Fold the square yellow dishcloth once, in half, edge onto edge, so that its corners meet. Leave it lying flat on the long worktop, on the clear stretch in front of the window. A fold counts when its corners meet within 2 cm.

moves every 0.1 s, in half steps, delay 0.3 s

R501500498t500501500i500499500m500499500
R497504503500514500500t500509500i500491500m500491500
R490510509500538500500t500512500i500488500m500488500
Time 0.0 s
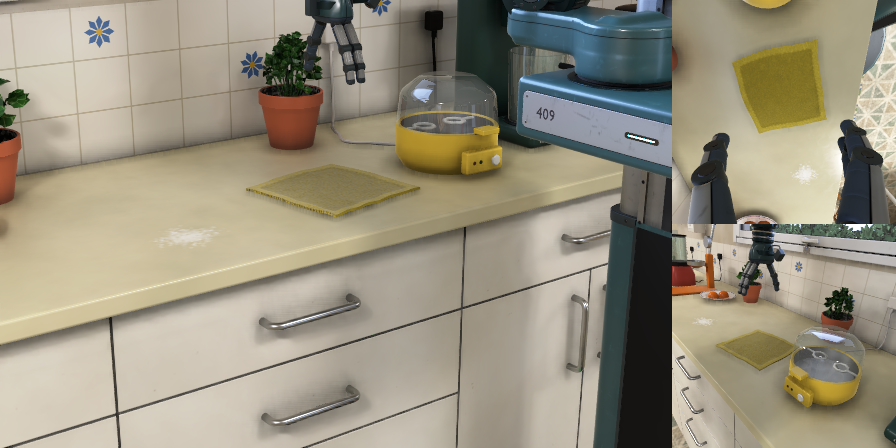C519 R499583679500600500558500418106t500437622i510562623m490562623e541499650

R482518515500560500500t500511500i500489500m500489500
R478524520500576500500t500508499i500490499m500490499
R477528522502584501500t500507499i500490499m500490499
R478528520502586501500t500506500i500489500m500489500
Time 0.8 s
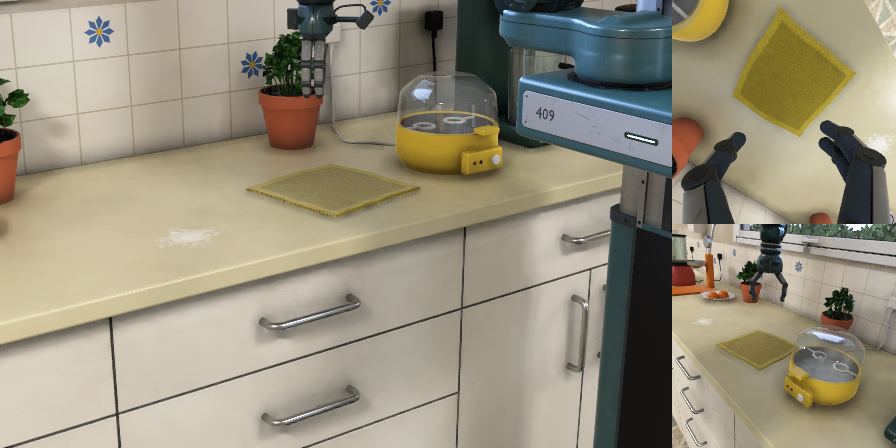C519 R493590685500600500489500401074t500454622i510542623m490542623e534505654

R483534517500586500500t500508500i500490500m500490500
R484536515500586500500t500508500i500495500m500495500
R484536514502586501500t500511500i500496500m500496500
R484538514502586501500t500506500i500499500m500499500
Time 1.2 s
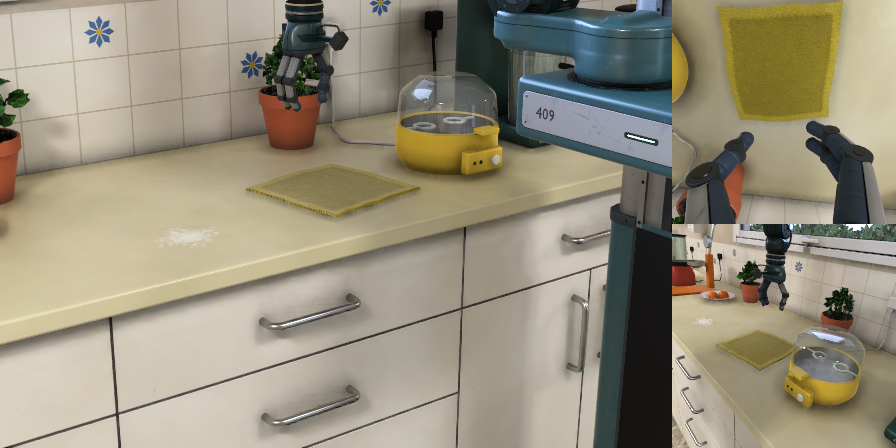C519 R488598690500600500426500432049t500463622i510527623m490527623e528513656

R486538514502586501500t500508498i500492498m500492498
R487538512502586501500t500504500i500499500m500499500
R490538511500586500500t500507499i500495499m500495499
R490540509499586502500t500515496i500490497m500490497
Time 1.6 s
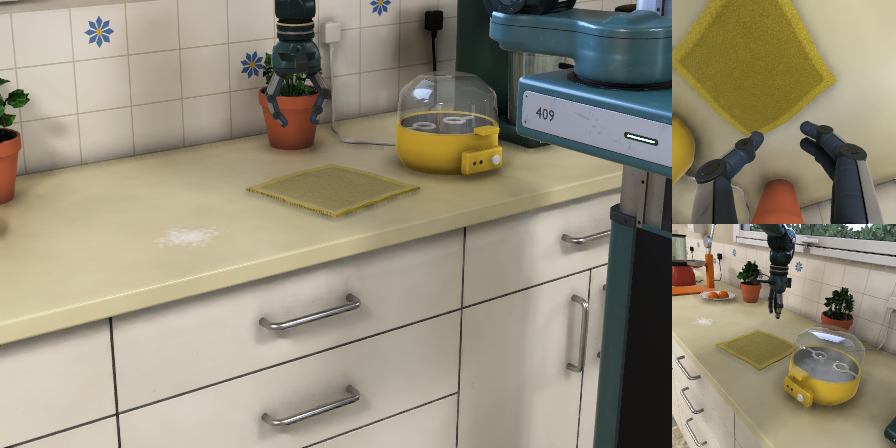C519 R485605693500600500402500482036t500472622i510523623m490523623e524522659

R492536510502578501500t500501501i500502501m500502501
R494528506502562501500t500497501i500505501m500505501
R497516503502538501500
R500506500500516500500
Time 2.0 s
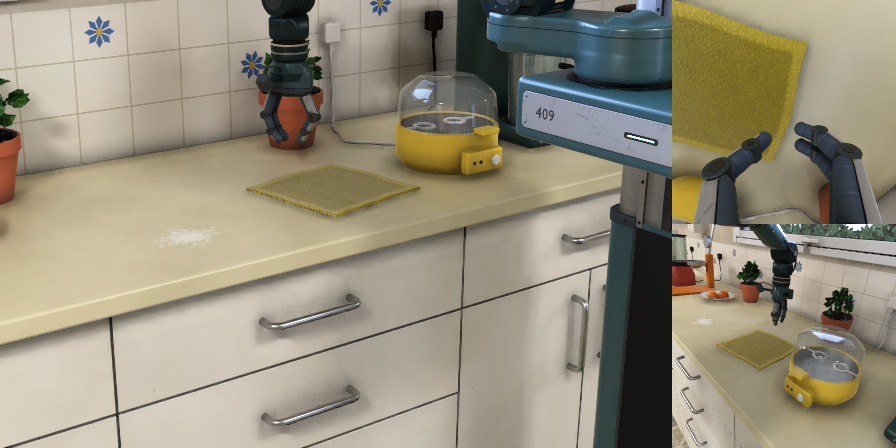C519 R482615696500600499414500551017t500483620i510515621m490515621e521533660

hold
hold
hold
hold
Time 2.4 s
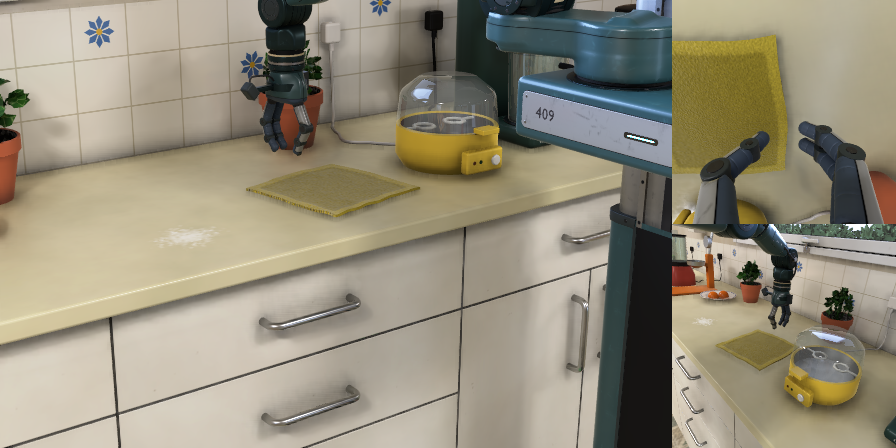C519 R481618697501600500428501570029t500478622i510521623m490521623e520539660

hold
R504498495
hold
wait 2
R502524494
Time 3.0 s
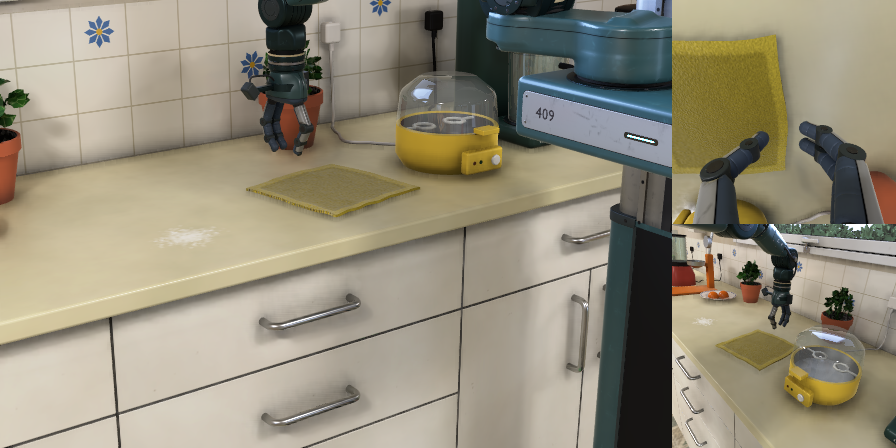C519 R481618697500600500428500570029t500478622i510522623m490522623e520539660

R505546493
R504546495
R503532497
R501522498
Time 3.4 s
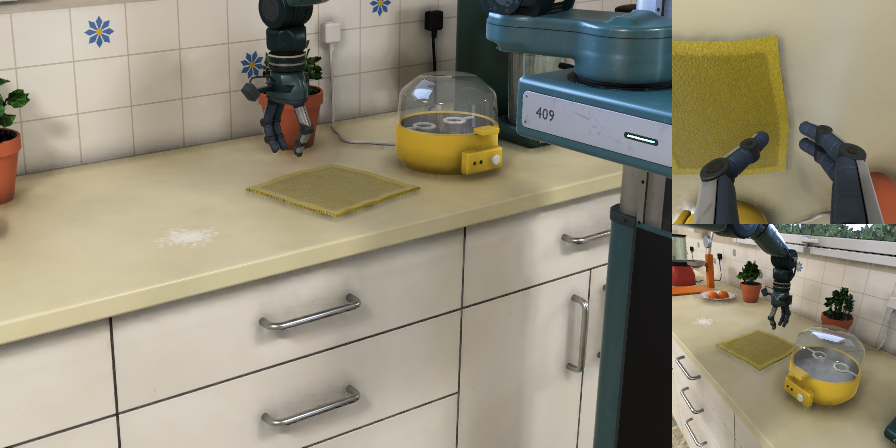C519 R481618697500600500428500570029t500478622i510522623m490522623e520540660

R501514498
hold
R503502497
hold
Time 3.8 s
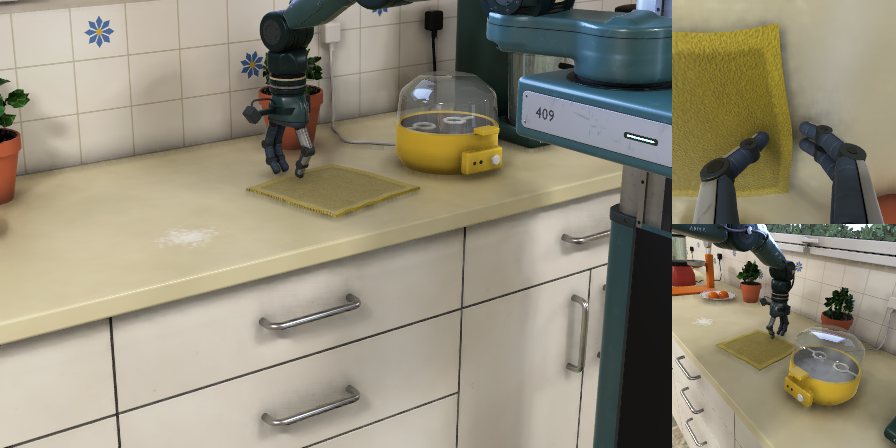C519 R482628696501600500428501570029t500478622i510522623m490522623e520546661

hold
Rt500503501i500496500m500496500
hold
Rt500504500i500496500m500496500
Rt500505500i500496500m500496500
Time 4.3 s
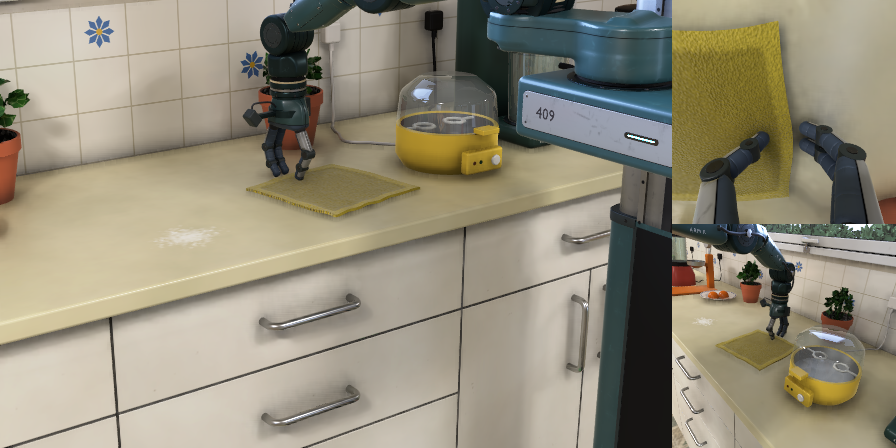C519 R482628696501600500428500570029t500478622i510522623m490522623e520547661

Rt500505500i500496500m500496500
Rt500505500i500496500m500496500
Rt500505500i500496500m500496500
Rt500505500i500496500m500496500
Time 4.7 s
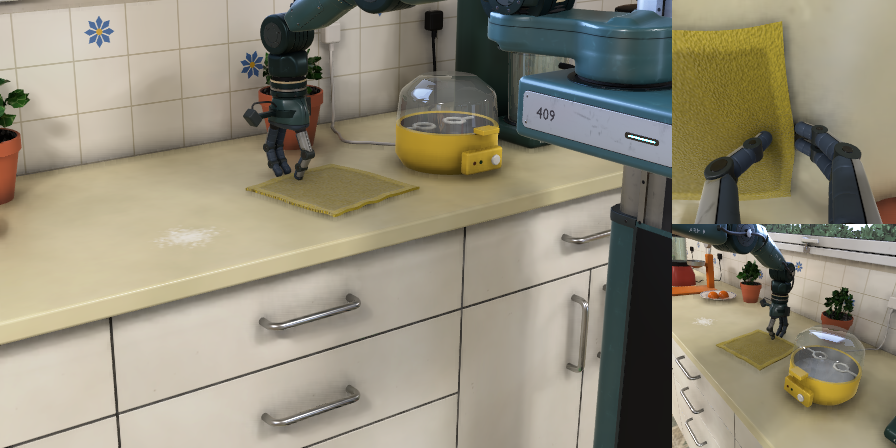C519 R482628696501600500428501570021t500482622i510517623m490517623e520547661

Rt500505500i500495500m500495500
Rt500505500
Rt500505500i500495500m500495500
Rt500505500i500495500m500495500
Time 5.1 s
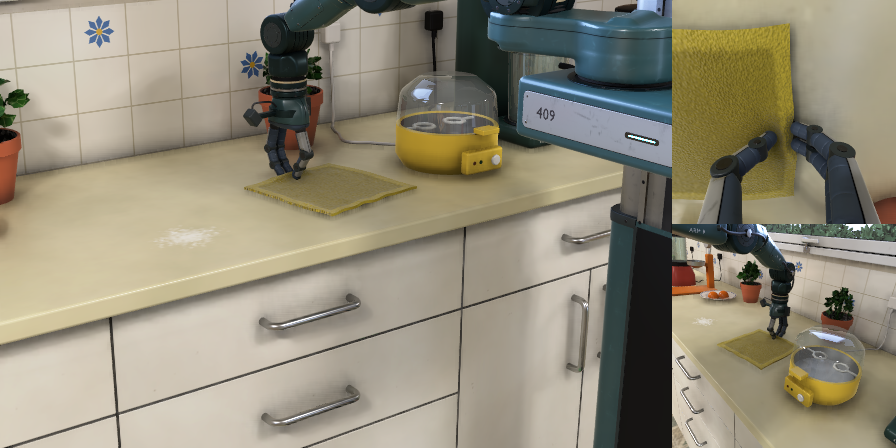C519 R482628696501600500428501570013t500486622i510513623m490513623e520547661

Rt500505500i500495500m500495500
Rt500505500i500495500m500495500
Rt500500499i500494500m500494500
Rt500500499i500493499m500494499
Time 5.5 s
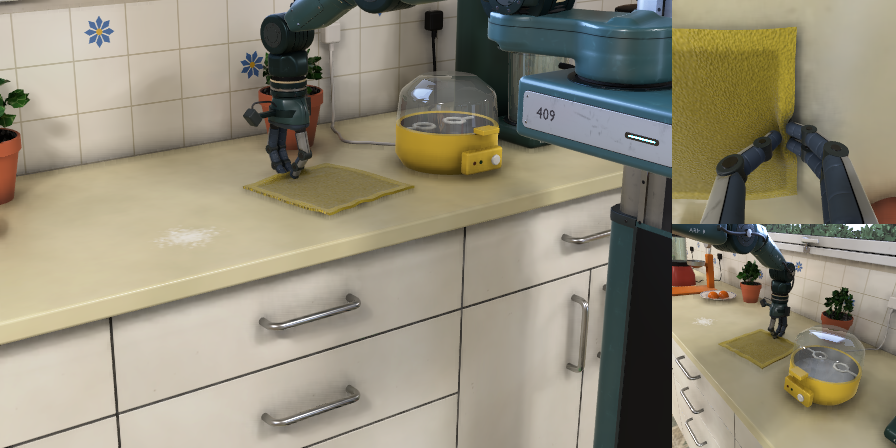C519 R482628696501600500428501570003t500491622i510508623m490508623e520547661

Ri500492499m500493499
Rt500506498i500496498m500496498
Rt500510496i500494496m500494496
Rt500515494i500491494m500491495
R501500496i500490495
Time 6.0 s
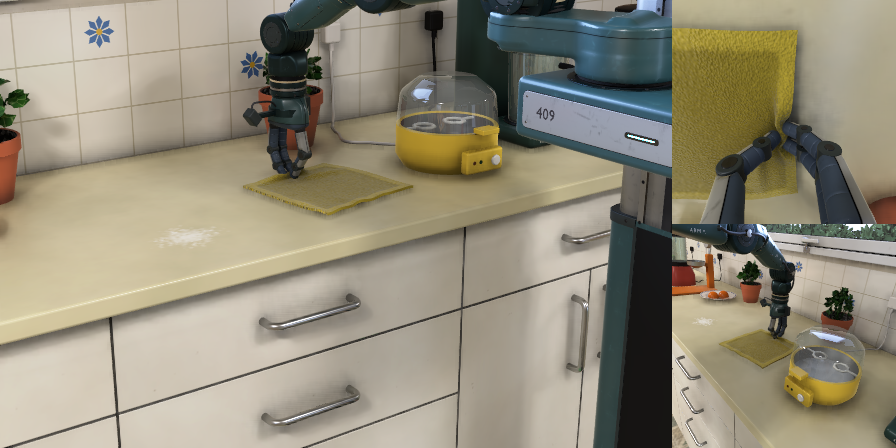C519 R482628696500600500428500570001t500490623i510505624m490505624e520547661

R505488493
R510476489
R520470480
R530472470
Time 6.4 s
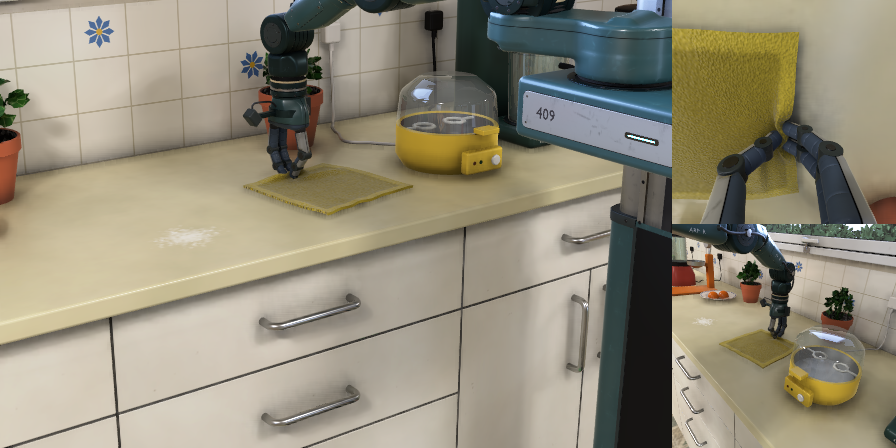C519 R482628696500600500428500570000t500492622i510505624m490504623e520547661

R537478462
R540484459
R540490461
R536494466
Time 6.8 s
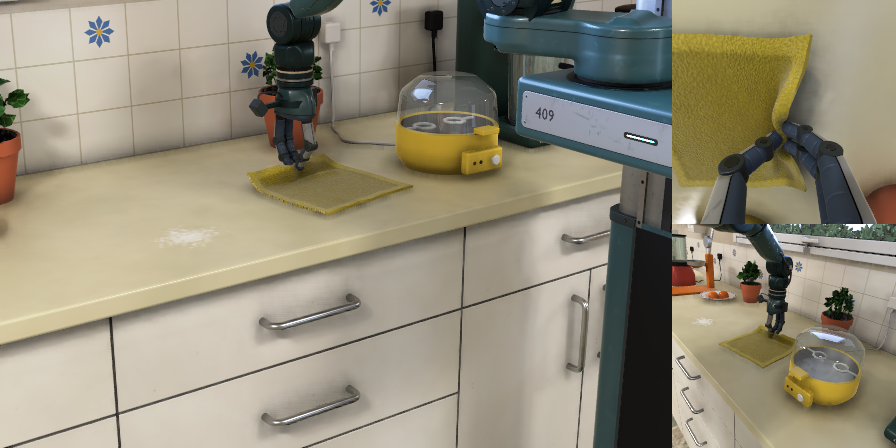C519 R485624693500600500428500570000t500492622i510505624m490504624e520534659

R523498478
hold
R503500499
hold
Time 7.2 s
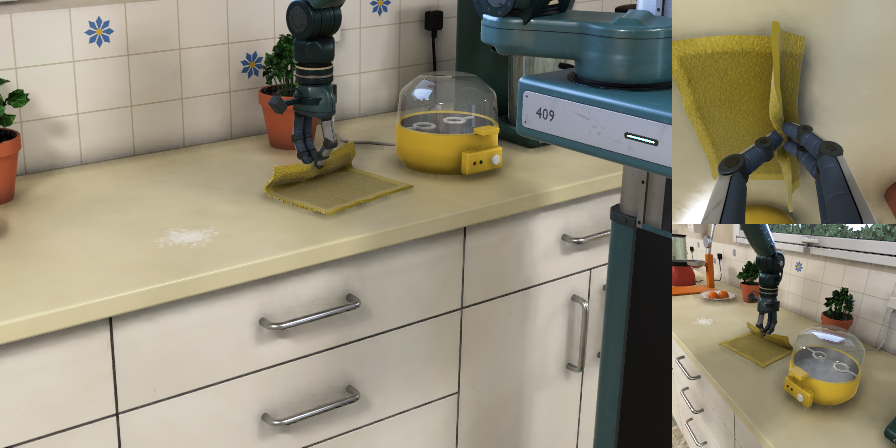C519 R493621685500600500428500570000t500492622i510505624m490504624e522523655

hold
hold
hold
R504500495e502496507
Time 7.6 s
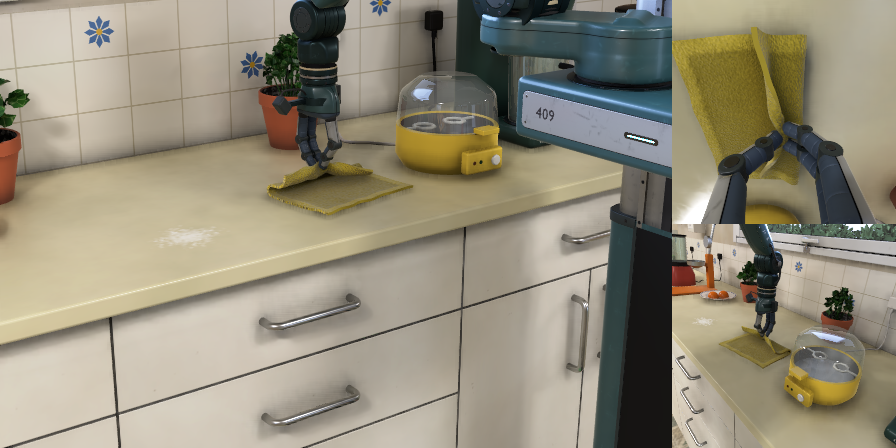C519 R494621684500600500428500570000t500492622i510505624m490504624e522523655

R519500482
R536502466
R544504454
R547508453
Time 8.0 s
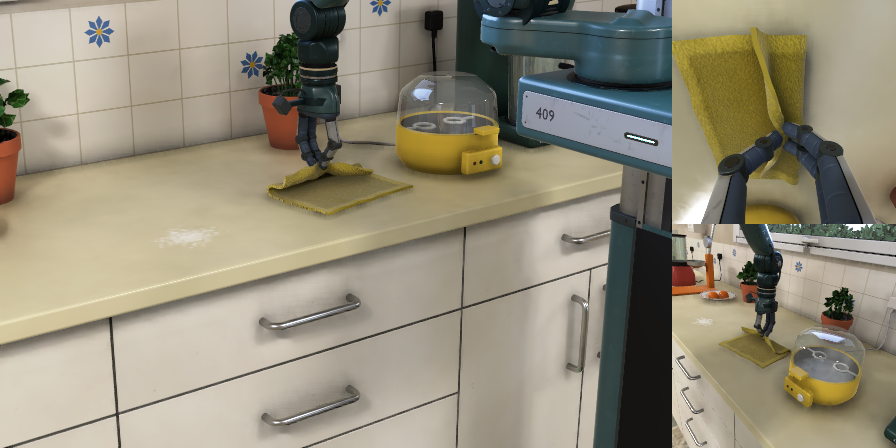C519 R494621683500600500428500570000t500492622i510505624m490504624e523522655

R543512458
R536514464
R529512474
R519508483
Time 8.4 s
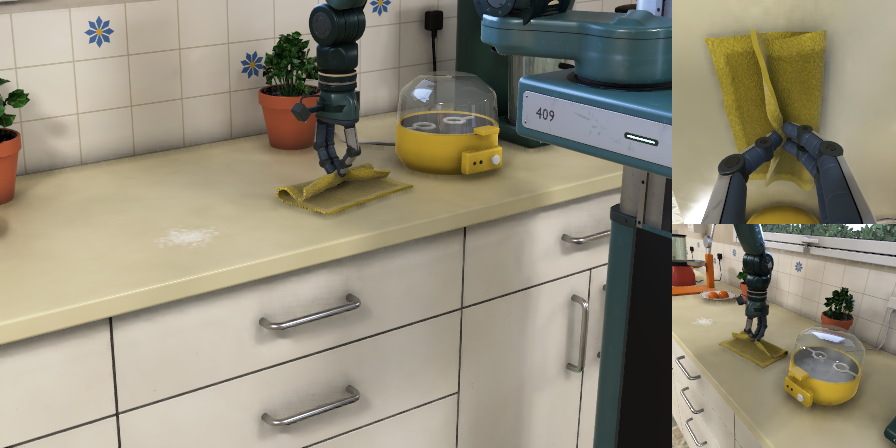C519 R503622675500600500428500570000t500492622i510505624m490504624e525517653

R510504491
hold
hold
hold
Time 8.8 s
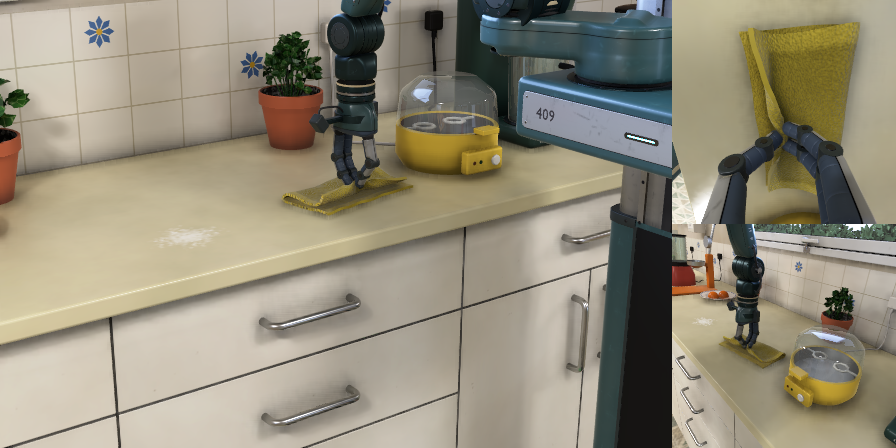C519 R509624670500600500428500570000t500492622i510505624m490504624e525515652

hold
R507498492
R514500486t500504497i500498498m500499498
R520502480t500490500i500513500m500513500
R527504474t500479500i500521500m500521500
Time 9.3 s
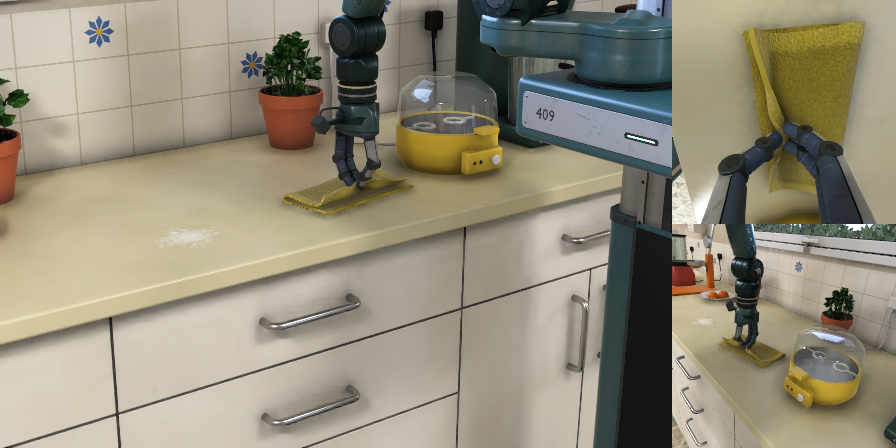C519 R509625669500600500428500570000t500492622i510505624m490504624e525515652

R532504469t500478500i500524500m500524500
R535502468t500485500i500516500m500516500
R532494471t500494500
R527482474
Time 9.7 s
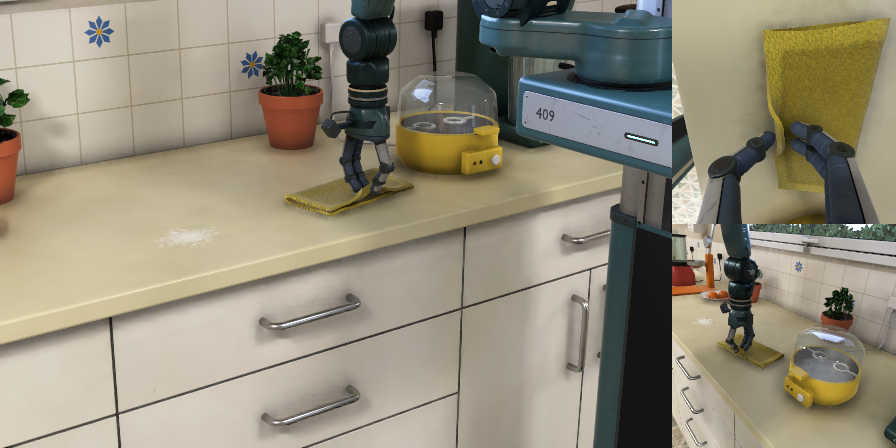C519 R514625665500600500428500570023t500480622i510518624m490517624e526514651

R520460480
R514438486
R507420492
R501410496
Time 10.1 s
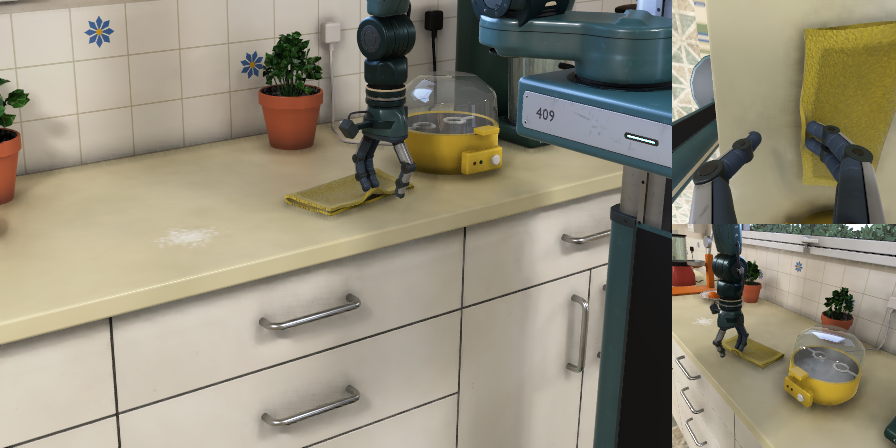C519 R520623659500600500428500569045t500470622i510529624m490529623e528511650

R497414503
R494424506
R491436507
R491450507
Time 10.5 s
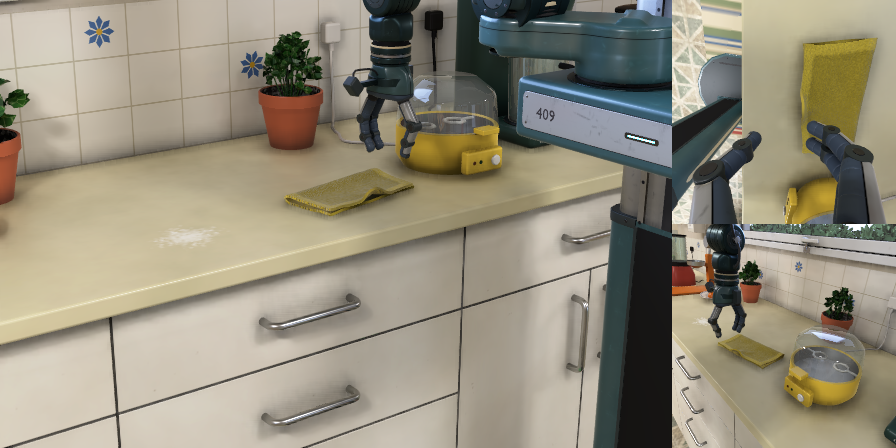C519 R521605658500600500428500570045t500470622i510529624m490529623e536498640

R492468505
R495482502
R500492500
R501496498
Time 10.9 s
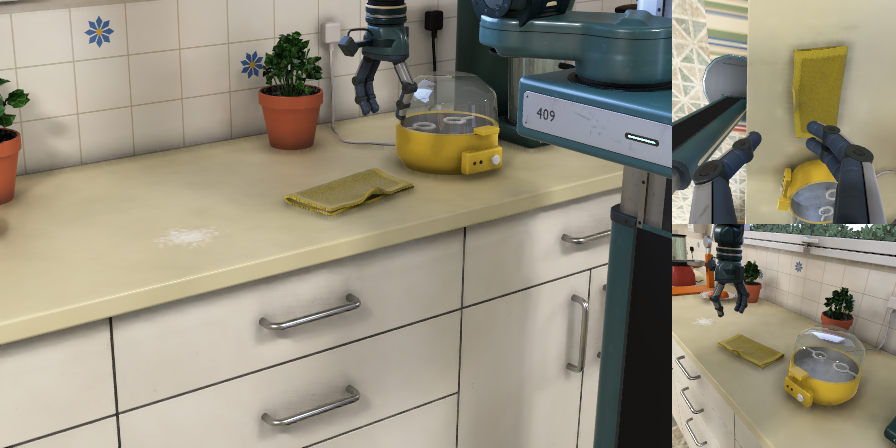C519 R519593659500600500428500570045t500470622i510529624m490529623e543492633

hold
hold
hold
hold
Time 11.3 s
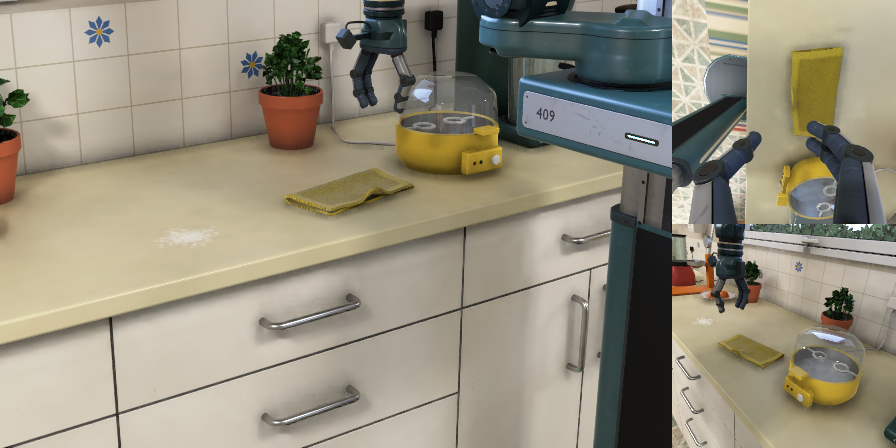C519 R518591660500600500428500570045t500470622i510529624m490529623e544491632

hold
hold
R503500499
hold
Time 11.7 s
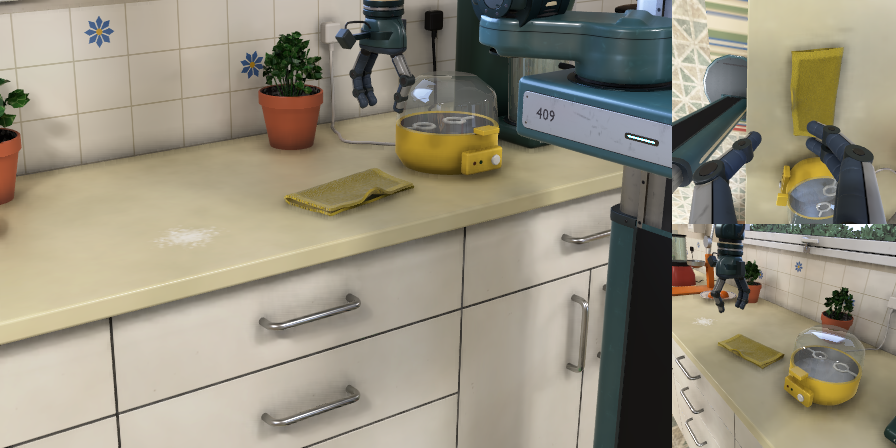C519 R518591660500600500428500570045t500470622i510529624m490529623e544491632

hold
hold
hold
hold
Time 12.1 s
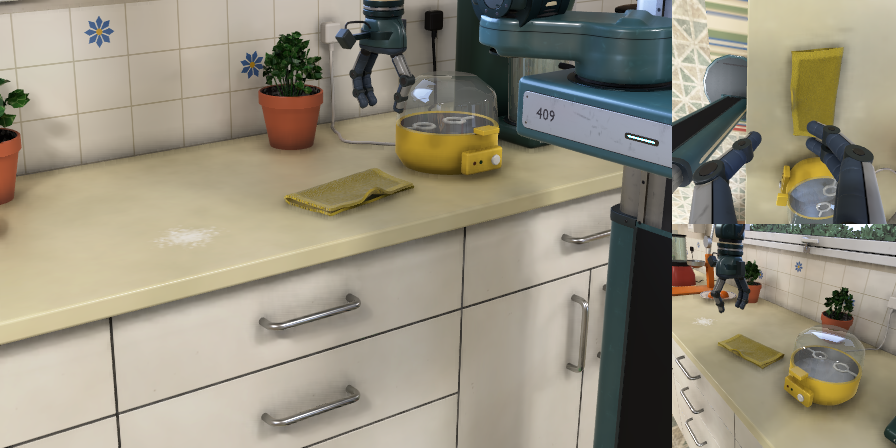C519 R518591660500600500428500570045t500470622i510529624m490529623e544491632

done
